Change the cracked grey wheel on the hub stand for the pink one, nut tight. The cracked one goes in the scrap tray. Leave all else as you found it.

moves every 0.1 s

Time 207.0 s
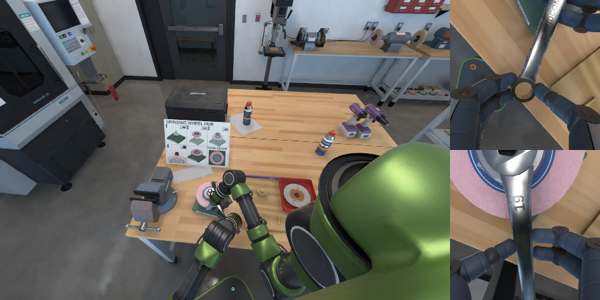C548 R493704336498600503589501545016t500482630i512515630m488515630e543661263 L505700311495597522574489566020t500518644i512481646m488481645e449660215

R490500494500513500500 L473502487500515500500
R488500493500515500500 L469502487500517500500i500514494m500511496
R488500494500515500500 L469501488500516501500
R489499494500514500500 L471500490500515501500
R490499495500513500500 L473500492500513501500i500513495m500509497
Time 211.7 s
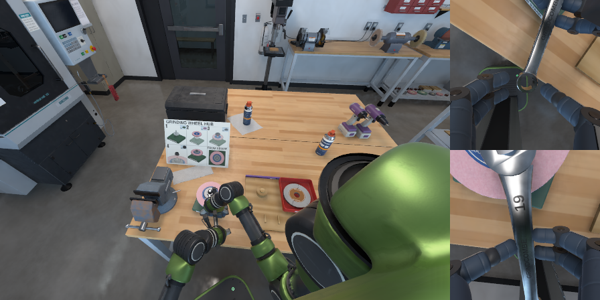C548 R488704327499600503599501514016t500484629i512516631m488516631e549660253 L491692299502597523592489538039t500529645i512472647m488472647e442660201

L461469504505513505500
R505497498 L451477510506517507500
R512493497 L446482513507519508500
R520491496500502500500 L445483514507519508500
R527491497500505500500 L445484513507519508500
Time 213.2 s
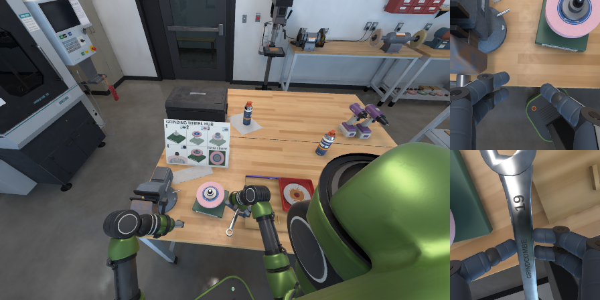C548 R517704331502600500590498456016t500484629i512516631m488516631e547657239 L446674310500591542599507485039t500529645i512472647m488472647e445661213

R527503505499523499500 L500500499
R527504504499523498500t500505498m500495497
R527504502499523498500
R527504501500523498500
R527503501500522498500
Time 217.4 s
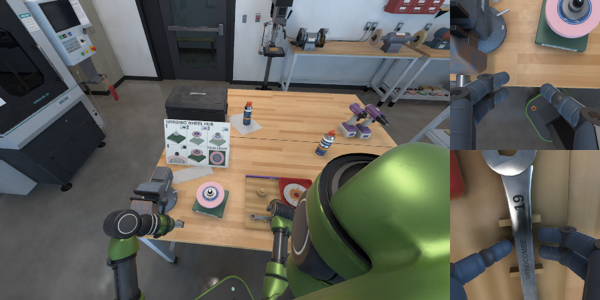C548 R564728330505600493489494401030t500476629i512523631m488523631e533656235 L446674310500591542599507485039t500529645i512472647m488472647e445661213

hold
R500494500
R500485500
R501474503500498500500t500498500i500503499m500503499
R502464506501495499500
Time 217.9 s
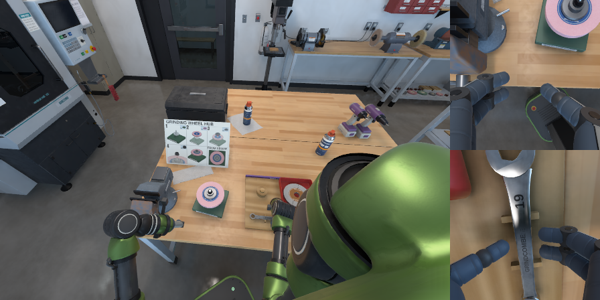C548 R564724330505600493490494401033t500473629i512524631m488524631e533656235 L446674310500591542599507485039t500529645i512472647m488472647e445661213

R504461509504490498500t500496500i500506500m500506500
R505465511506486497500
R505471512508483496500t500495501i500506501m500506501
R506476512509482495500
R506477512510482495500t500494505i500506505m500506505
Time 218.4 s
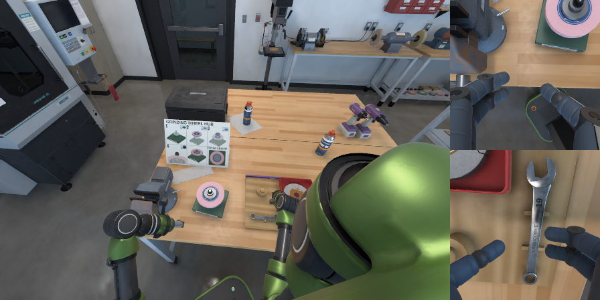C548 R566710336510599503510502401046t500468630i512531631m488531631e532656235 L446674310500591542599507485039t500529645i512472647m488472647e445661213

R506478512510482496500i500505504
R506478512510481496500
R506478512511481496500m500501501
R506478513511481495500
R506478513511482495500
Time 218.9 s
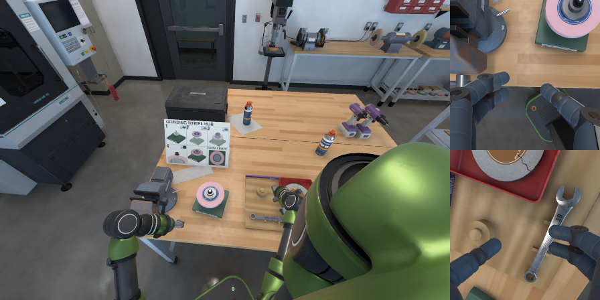C548 R568700342513597522538516409055t500463634i512535635m488535635e528656237 L446674310500591542599507485039t500529645i512472647m488472647e445661213

R506480512509483496500
R506482510508484496500
R505486507506488497500
R503492503
R501496501
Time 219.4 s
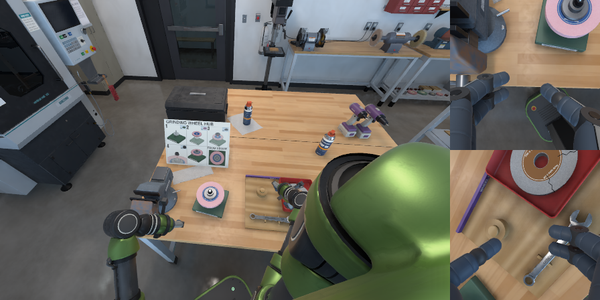C548 R570693346512593535557523421055t500463634i512535635m488535635e527656241 L446674310500591542599507485039t500529645i512472647m488472647e445661213

hold
hold
hold
hold
hold
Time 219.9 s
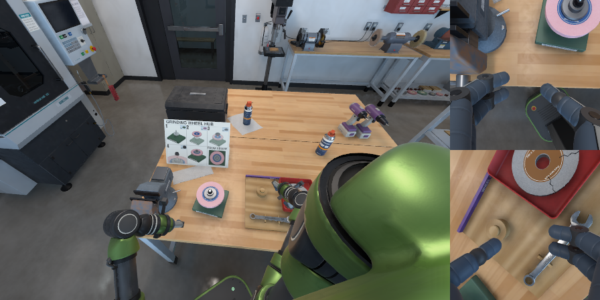C548 R570693347512593535557523421055t500463634i512535635m488535635e528657241 L446674310500591542599507485039t500529645i512472647m488472647e445661213

hold
hold
hold
hold
hold
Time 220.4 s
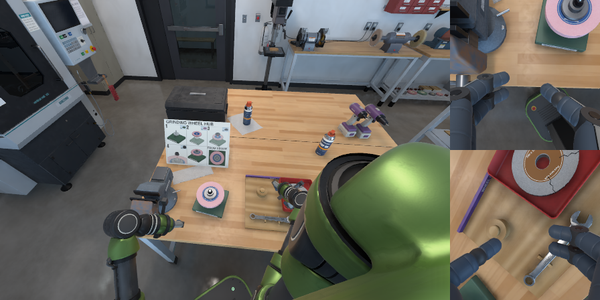C548 R570693347512593535557523421055t500463634i512535635m488535635e528657241 L446674310500591542599507485039t500529645i512472647m488472647e445661213

done
